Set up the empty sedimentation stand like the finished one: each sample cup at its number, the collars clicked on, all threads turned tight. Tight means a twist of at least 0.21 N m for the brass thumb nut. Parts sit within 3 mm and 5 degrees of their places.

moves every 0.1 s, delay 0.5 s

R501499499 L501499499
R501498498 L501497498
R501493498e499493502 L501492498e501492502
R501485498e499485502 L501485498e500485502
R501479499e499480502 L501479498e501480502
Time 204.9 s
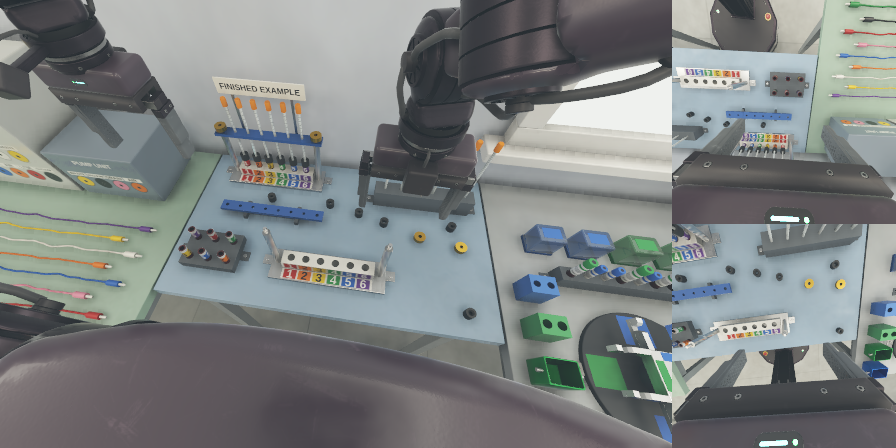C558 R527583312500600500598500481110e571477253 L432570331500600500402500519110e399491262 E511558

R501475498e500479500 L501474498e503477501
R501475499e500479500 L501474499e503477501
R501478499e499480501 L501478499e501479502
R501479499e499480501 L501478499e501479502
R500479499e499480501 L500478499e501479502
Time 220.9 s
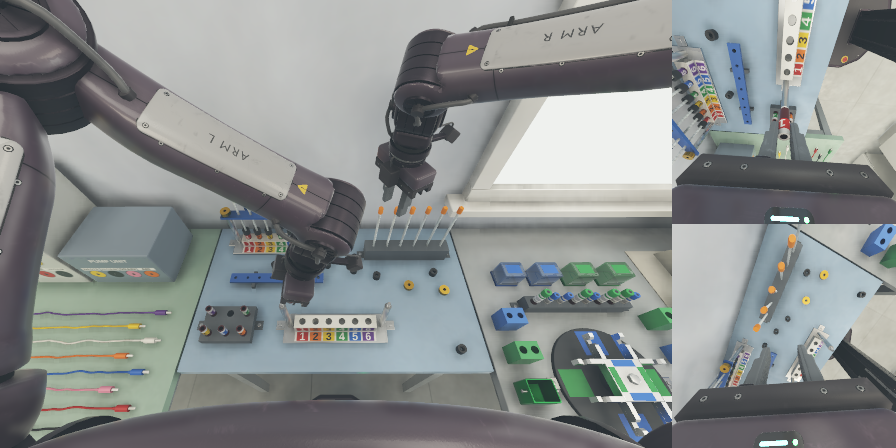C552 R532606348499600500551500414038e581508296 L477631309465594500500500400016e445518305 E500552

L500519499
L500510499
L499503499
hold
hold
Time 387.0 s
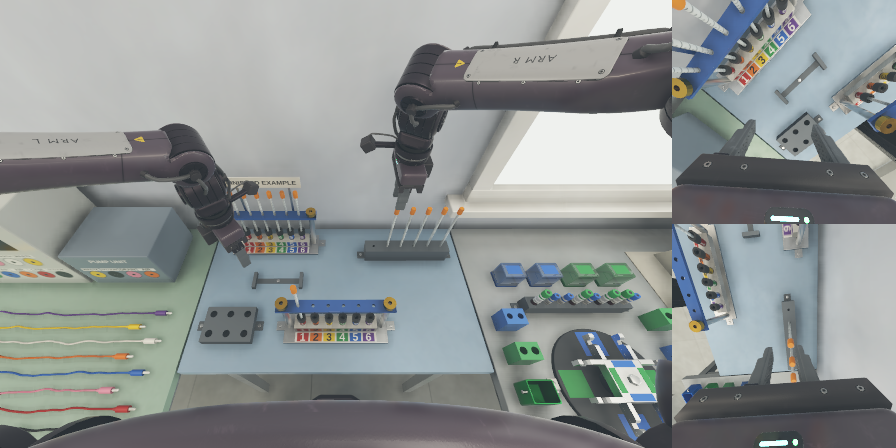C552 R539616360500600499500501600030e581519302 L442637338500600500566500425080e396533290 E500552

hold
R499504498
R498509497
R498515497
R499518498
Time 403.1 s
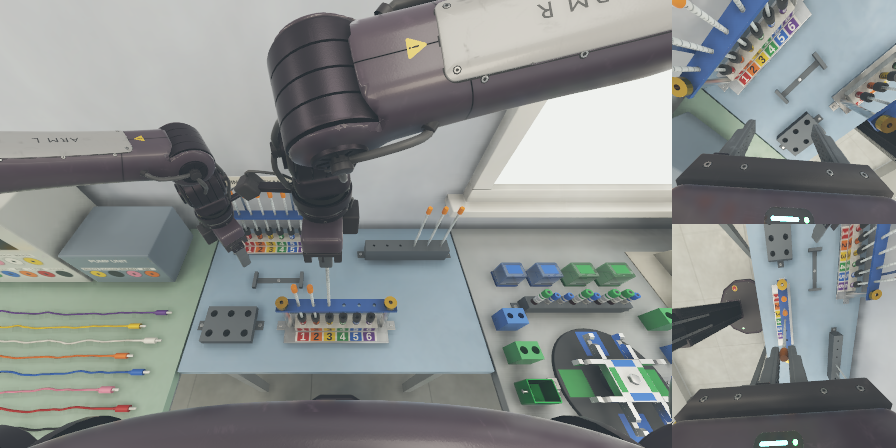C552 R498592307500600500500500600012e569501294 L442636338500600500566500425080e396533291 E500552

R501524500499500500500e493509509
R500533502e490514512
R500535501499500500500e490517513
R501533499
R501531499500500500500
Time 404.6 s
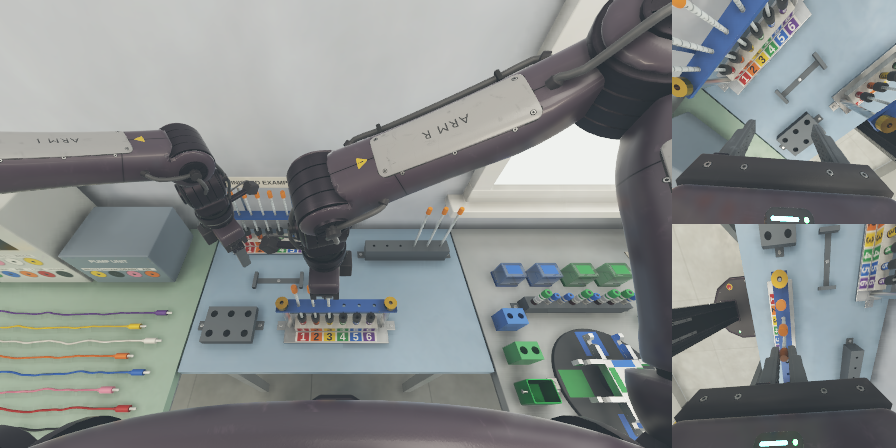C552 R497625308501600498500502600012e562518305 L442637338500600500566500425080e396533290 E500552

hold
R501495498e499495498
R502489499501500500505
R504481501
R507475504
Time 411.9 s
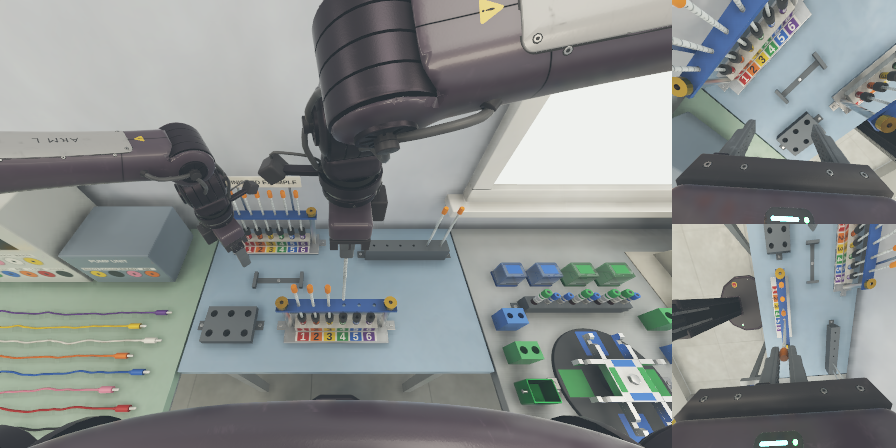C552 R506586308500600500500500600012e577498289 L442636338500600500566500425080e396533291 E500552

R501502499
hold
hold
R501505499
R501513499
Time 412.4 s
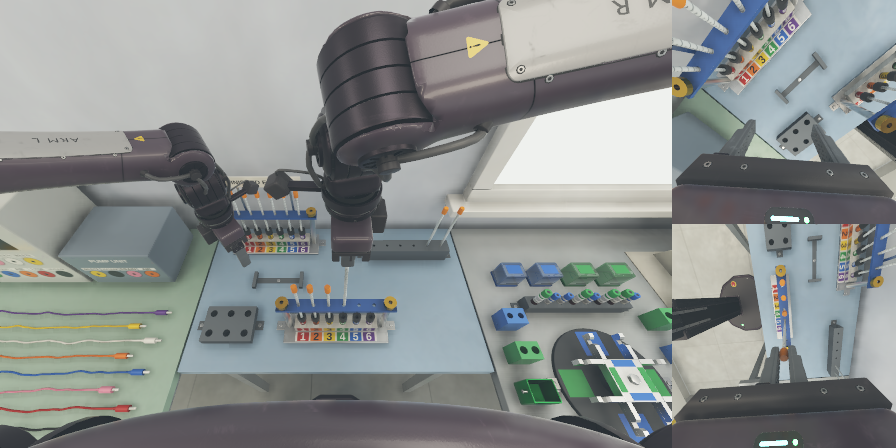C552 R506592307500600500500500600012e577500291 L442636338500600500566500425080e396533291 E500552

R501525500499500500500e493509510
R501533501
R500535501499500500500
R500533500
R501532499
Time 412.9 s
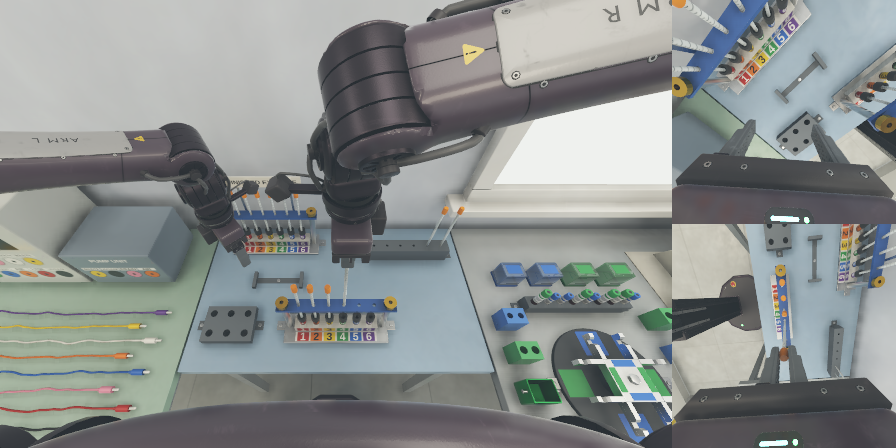C552 R506595308500600500500500600012e576502293 L442636338500600500566500425080e396533291 E500552

R502531498
R502527498e492513509
R502523499
R501516499
R501508499500500500514
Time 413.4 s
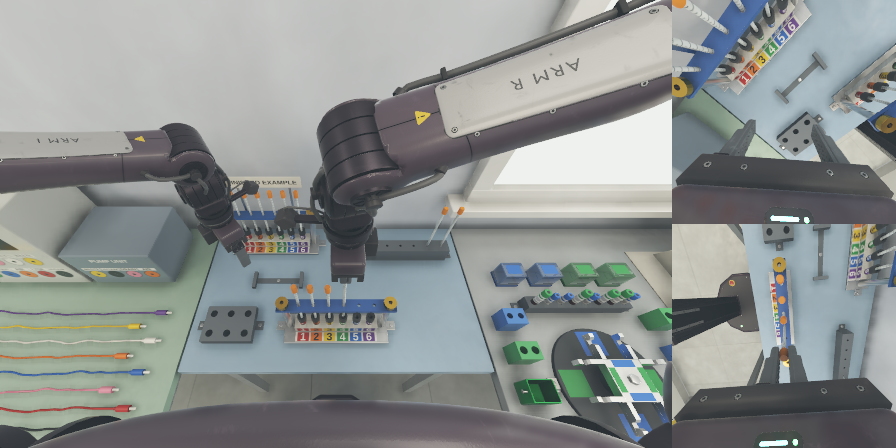C552 R506611308501600498500502600012e573508299 L442637338500600500566500425080e396533291 E500552

R501503499
hold
hold
hold
hold
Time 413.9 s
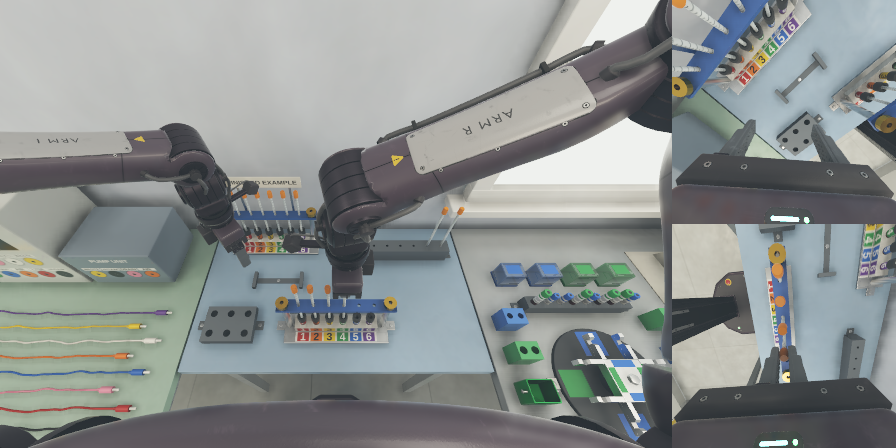C552 R506625308501600498500502600012e569515304 L442637338500600500566500425080e396533291 E500552

R501499499
R501495499
R501489499501500500505
R504480501
R509472505
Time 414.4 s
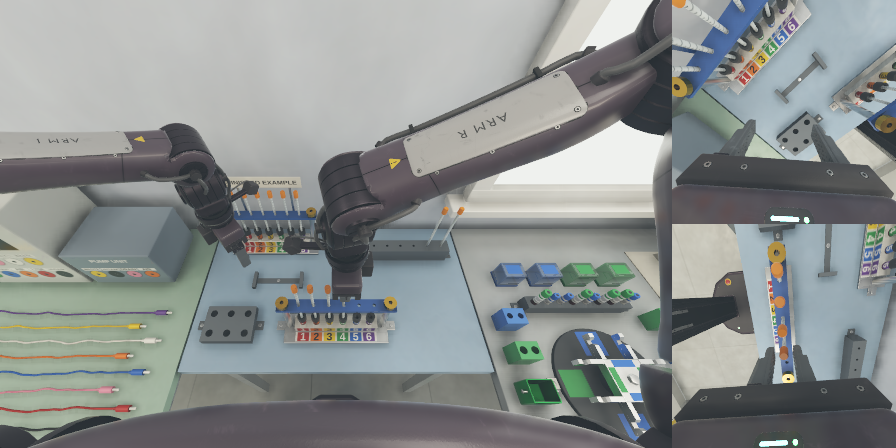C552 R506626308501600498500502600026e569516304 L442637338500600500566500425080e396533291 E500552

R518470513e521484486
R528472521e526485483
R539478529501500500500e530490483
R546485534e530495485
R550490537e526499487
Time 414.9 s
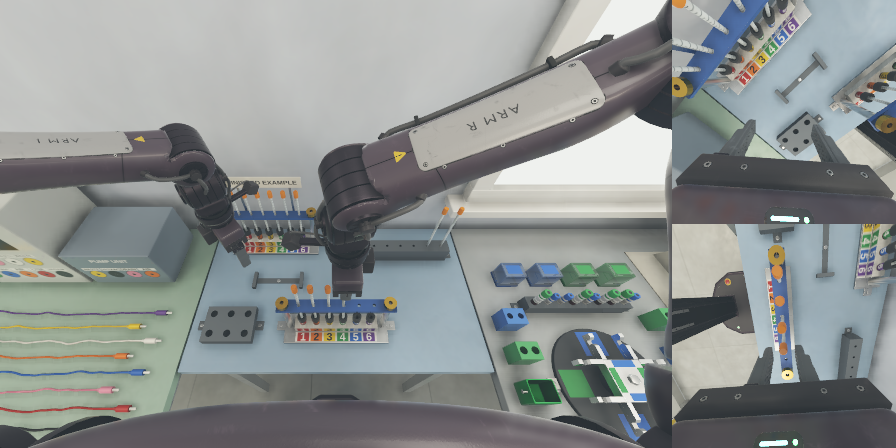C552 R507619309501600499500501600031e572512301 L442637338500600500566500425080e396533290 E500552

R551494538e523503490
R550495538501500500500e522511495
R549496537e517512498
R548501537e513516503
R547507537e507518507
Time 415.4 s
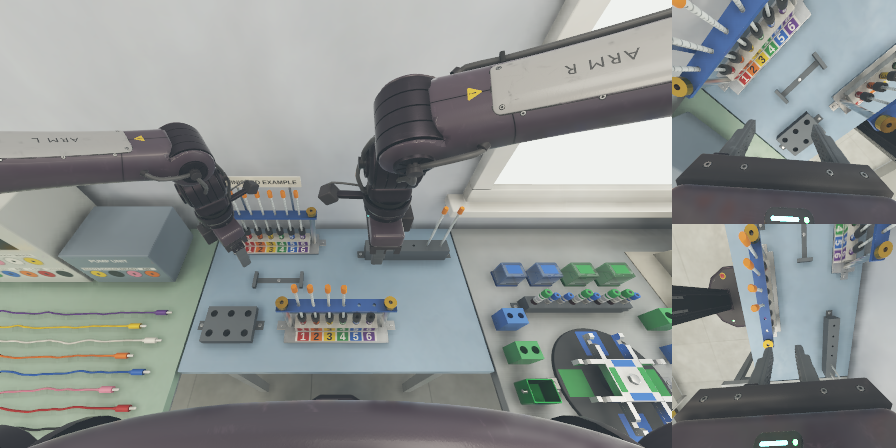C552 R526607325500600500499500600031e588507292 L442636338500600500566500425080e396533291 E500552

R544516537e501519511
R540521535e498523515
R532522528
R523521521e495520513
R512515512e495517511
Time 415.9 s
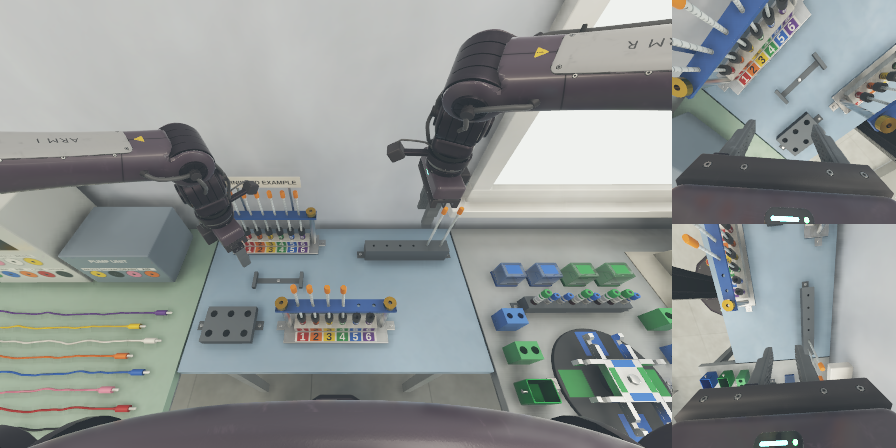C552 R553607346500600500500500600031e598514290 L442637338500600500566500425080e396533291 E500552

R505509504e497512507
Re498507504
hold
hold
hold
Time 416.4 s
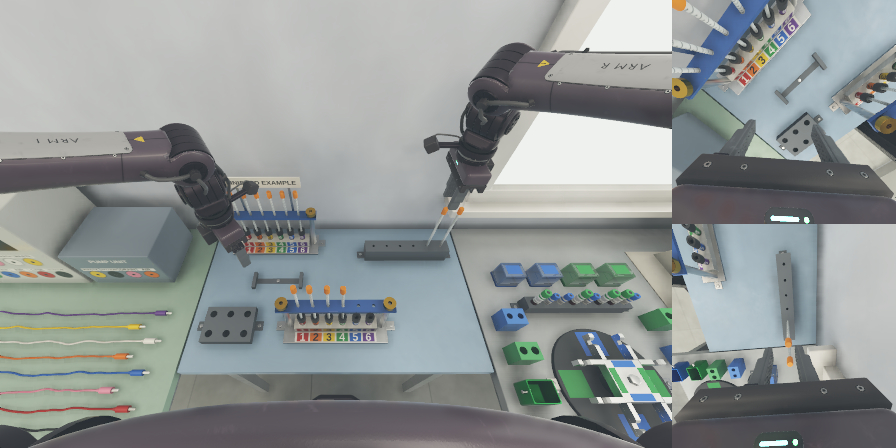C552 R570618362500600500500500600031e597524296 L442637338500600500566500425080e395533290 E500552

hold
hold
R499499499
R498499499
hold
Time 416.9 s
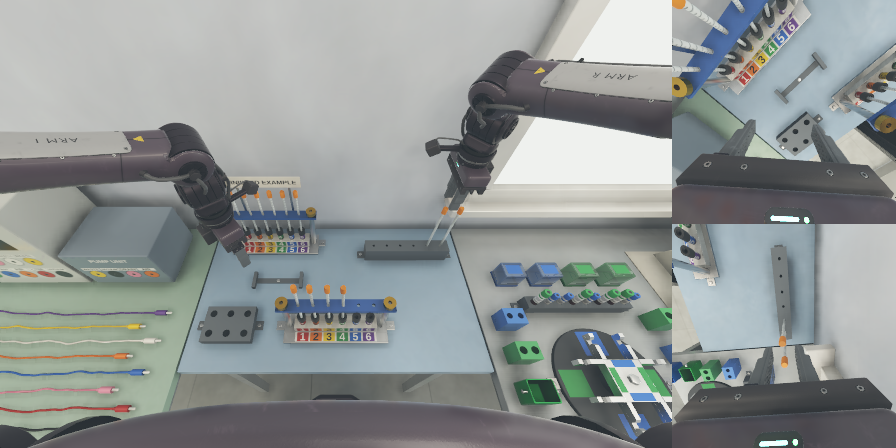C552 R571619363500600500499500600031e598525296 L442636338500600500566500425080e396533290 E500552

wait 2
R499504497
R498509497
R498515497
R498518497
R499514498e499514505
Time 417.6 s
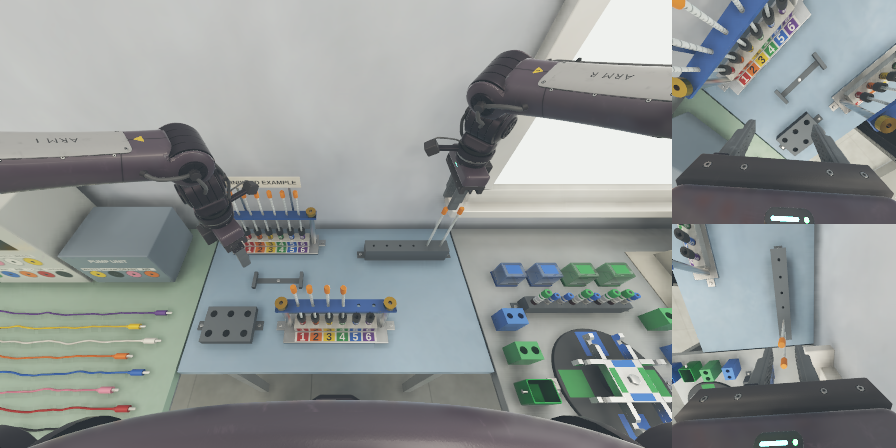C552 R571619363500600500500500600031e598525296 L442636338500600500566500425080e396533290 E500552

R500508498500500500479e500513504
R501503498
hold
hold
hold
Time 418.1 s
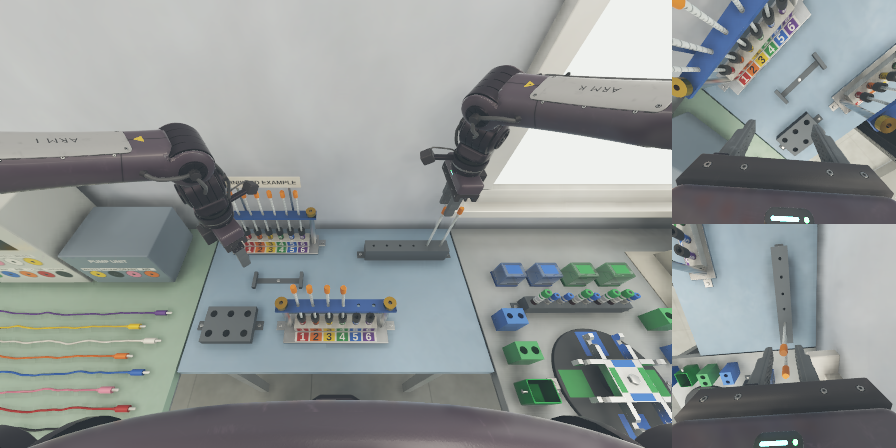C552 R570626362500600500499500600031e598530298 L442636338500600500566500425080e396533290 E500552

hold
R500498499
R500494499
R500488498
R500477498
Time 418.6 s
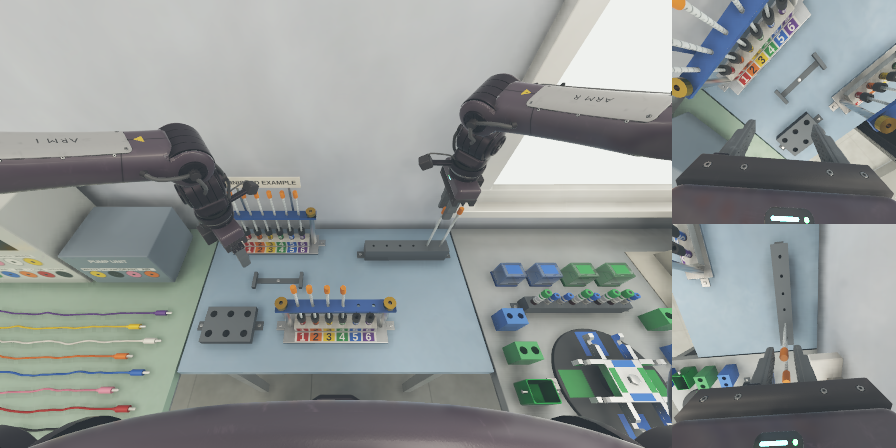C552 R570628362500600500500500600020e599532298 L442636338500600500566500425080e396533290 E500552

R500466498
R498457497
R495453494e493478496
R489454488e491471493
R481458481e490469490
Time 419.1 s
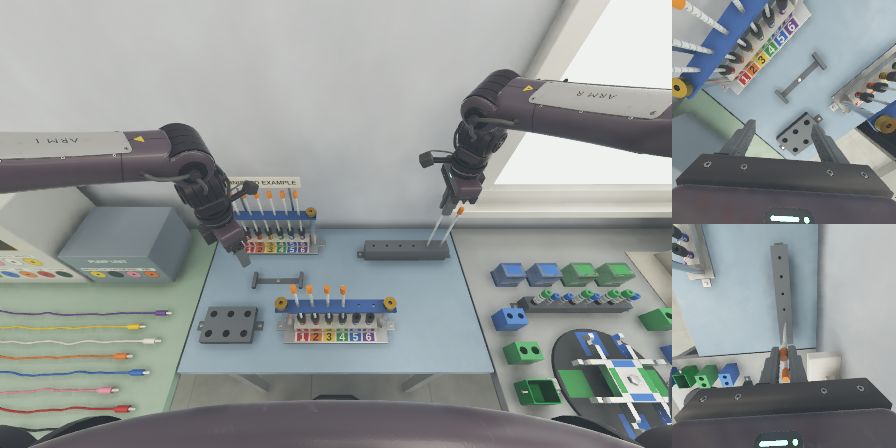C552 R570625362500600500499500600012e599530297 L442636338500600500566500425080e396533290 E500552

R472466473e492473489
R465474465e493475487
R461481461e494480489
R458486458e493482491
R457488457e491483493
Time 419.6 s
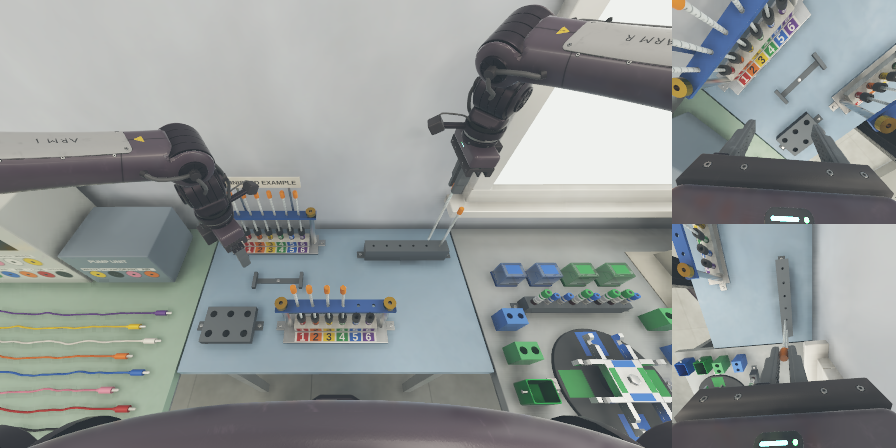C552 R566601359500600500500500600012e598515291 L442637338500600500566500425080e395533290 E500552

R457488457e490487496
R457488457e487488497
R457489457e483484495
R459491459e482487498
R462495461e483493504
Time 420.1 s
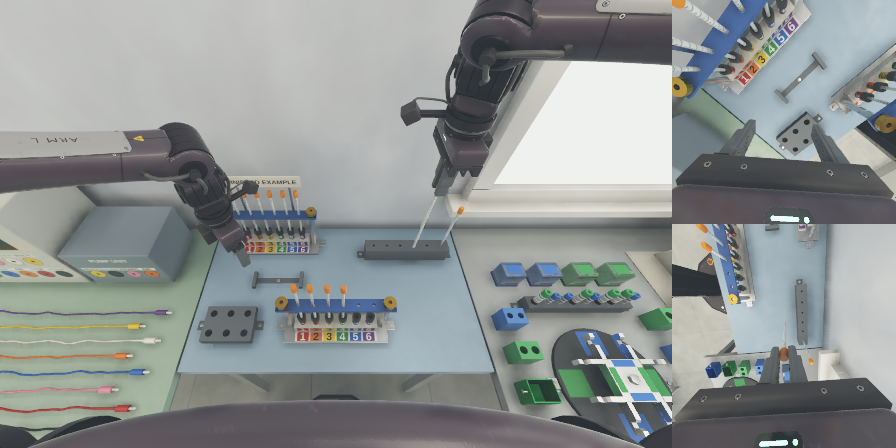C552 R548589342501600501500499600012e596505285 L442636338500600500566500425080e396533290 E500552

R469501468e486498507
R478506477e488501509
R487507486e493502508
R495506494e497503505
R500503497e499502503
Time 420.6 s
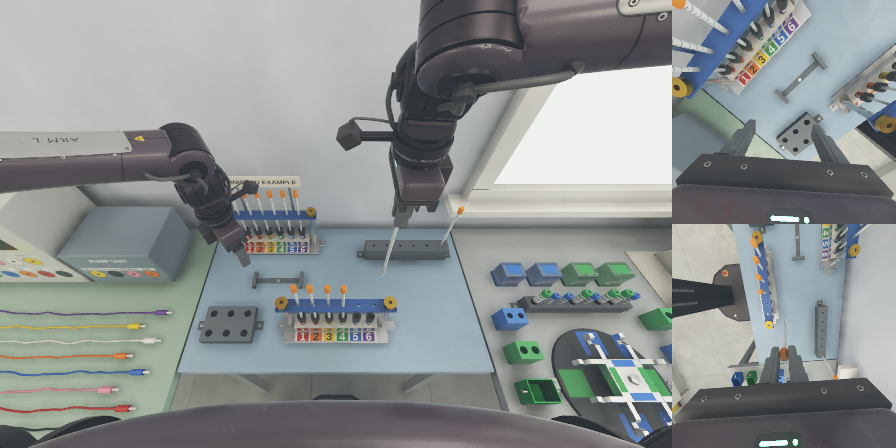C552 R523583317501600501500499600012e588496282 L442636338500600500566500425080e396533291 E500552

hold
R501499498500500501500
hold
hold
hold
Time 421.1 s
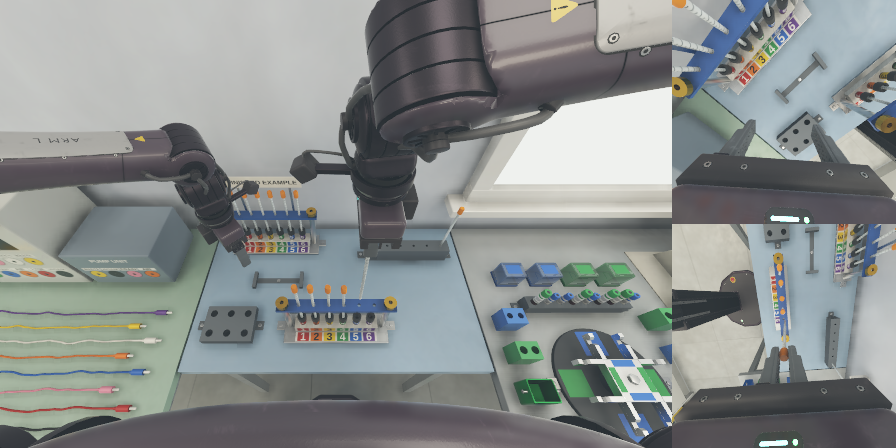C552 R515586308501600500500500600012e584497285 L442637338500600500566500425080e396533291 E500552

hold
hold
hold
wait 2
R502500498
hold
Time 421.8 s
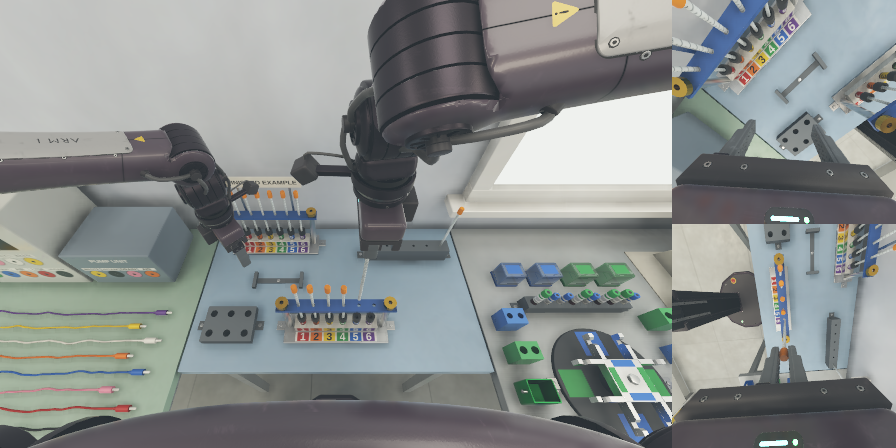C552 R514586308500600500500500600012e585497285 L442637338500600500566500425080e396533291 E500552

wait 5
R501504498
R501509498
R501512498
R501512498
R501509498
R501506498
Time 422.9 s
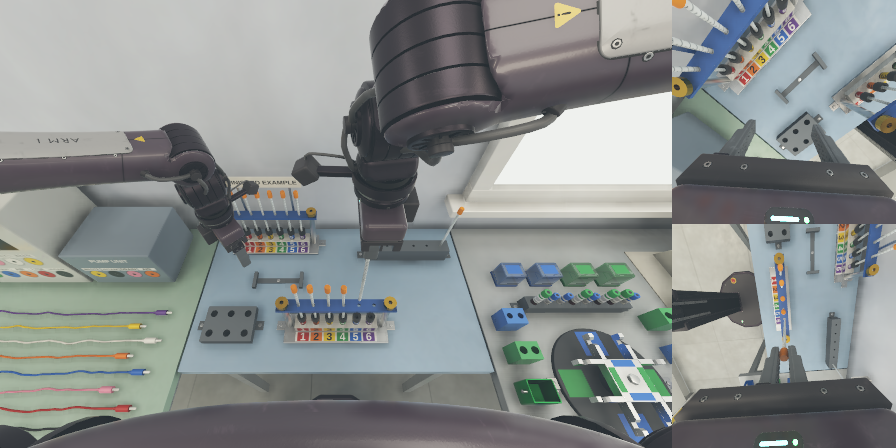C552 R515587308500600500500500600012e585497285 L442637338500600500566500425080e396533291 E500552

hold
hold
hold
R501505499
R501513500
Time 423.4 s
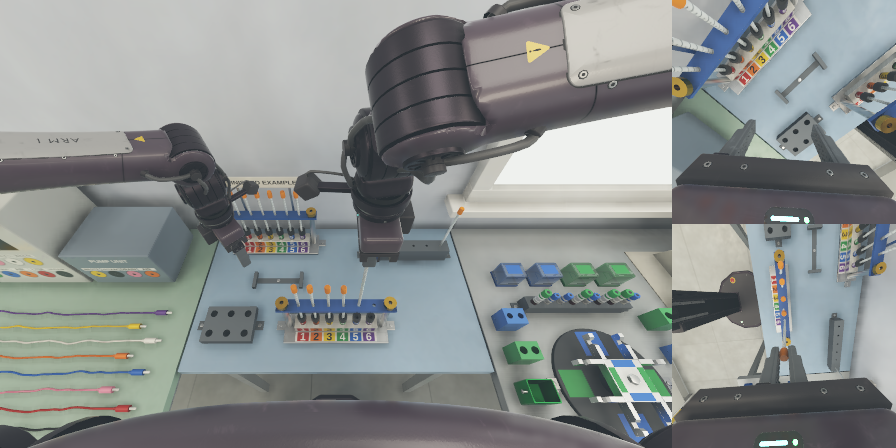C552 R515593308500600500500500600012e584500288 L442637338500600500566500425080e396533291 E500552

R500524500499500499500
R500533501e488512515
R500535501499500500500e489514515
R500532500e491515515
R501532499e492516514
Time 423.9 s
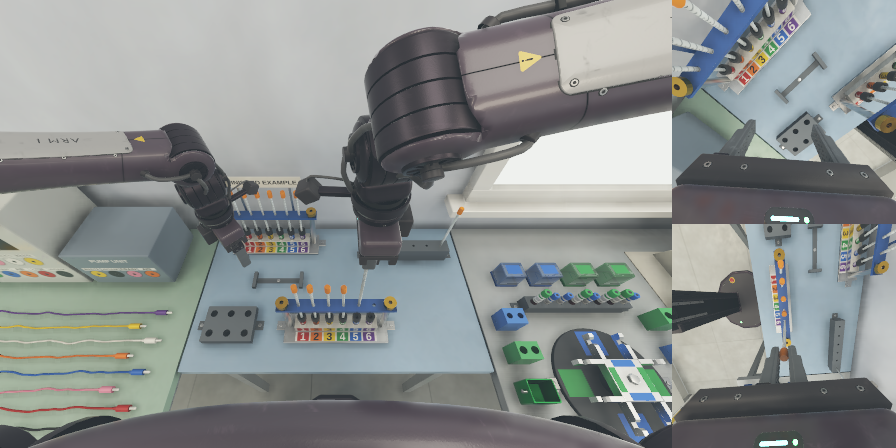C552 R515596308500600500500500600012e584501289 L442637338500600500566500425080e396533291 E500552

R501532498500500500500
R501528498
R501522499
R501515499
R501509499500500500514
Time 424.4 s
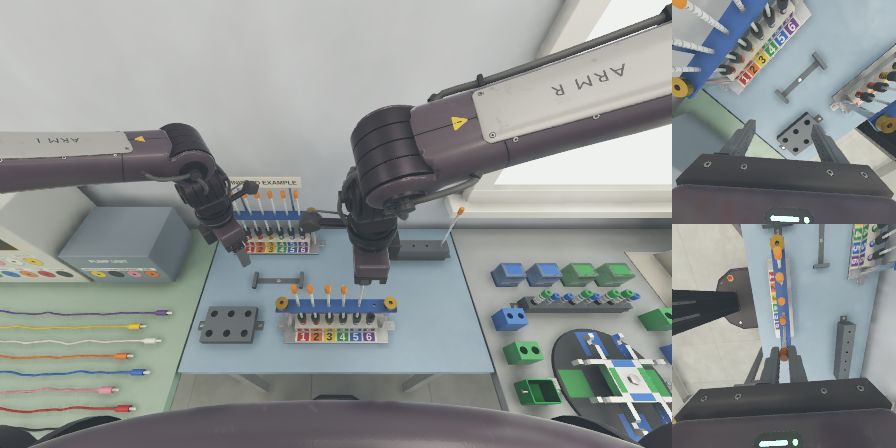C552 R514614308501600498500502600012e579508297 L442637338500600500566500425080e396533290 E500552

hold
R501500499
hold
hold
hold
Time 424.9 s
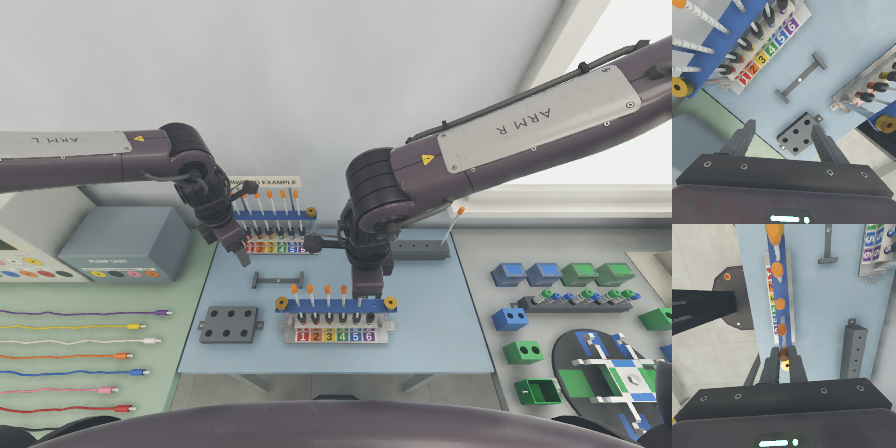C552 R514625308501600498500502600012e576514301 L442636338500600500566500425080e396533290 E500552

hold
R501495498
R501489499501500500505
R503479501
R508472504e512484487
R518471512e519484484
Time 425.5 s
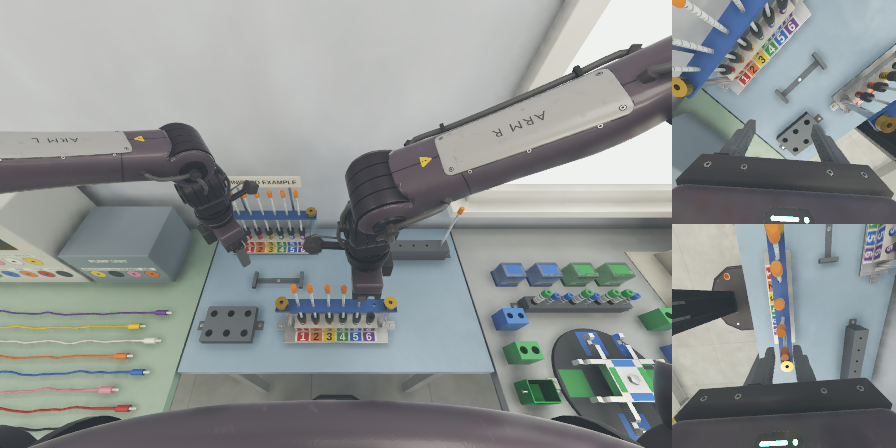C552 R514626309501600498500502600026e576515302 L442636338500600500566500425080e396533290 E500552

R527474520501500501500e524489483
R538482529e526496484
R547491535e526500486
R550497538e527511491
R551500538e526517495
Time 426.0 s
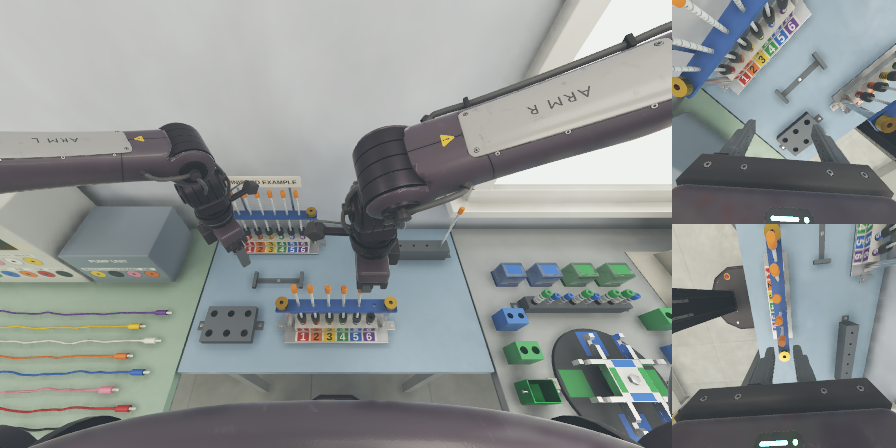C552 R517616310501600499500501600026e579510298 L442636338500600500566500425080e396533290 E500552

R551501537e523520497
R551500538
R551501537
R550501537
R547505537e500515509
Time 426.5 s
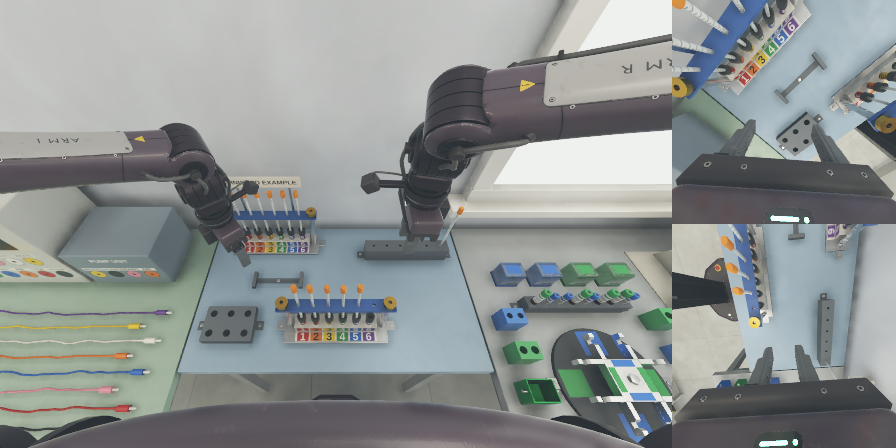C552 R539609329500600499500501600031e594509290 L442637338500600500566500425080e396533291 E500552

R542511535
R534516529
R523518522e493519515
R512514512e497519511
R505509504e497510506
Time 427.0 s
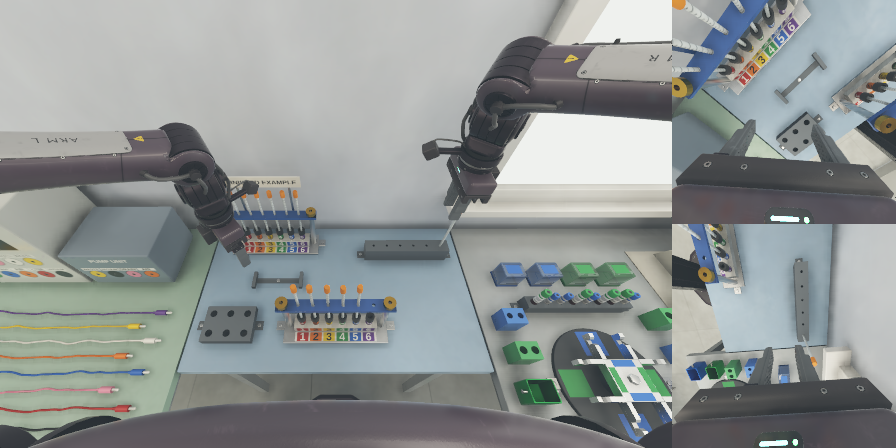C552 R567610350500600499500501600031e602516288 L442636338500600500566500425080e396533290 E500552

R500503500501500500500
R499500498
hold
hold
hold
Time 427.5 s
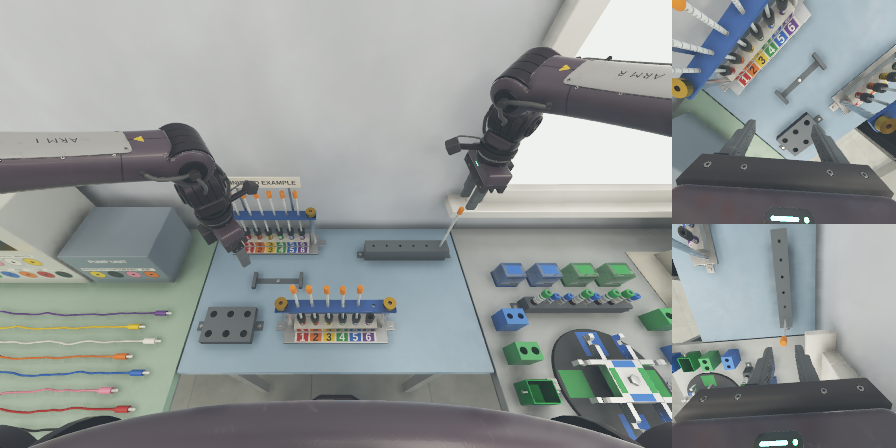C552 R581618362500600499500501600031e601525293 L442636338500600500566500425080e395533290 E500552

hold
R499500499
R498499499
hold
R499499498
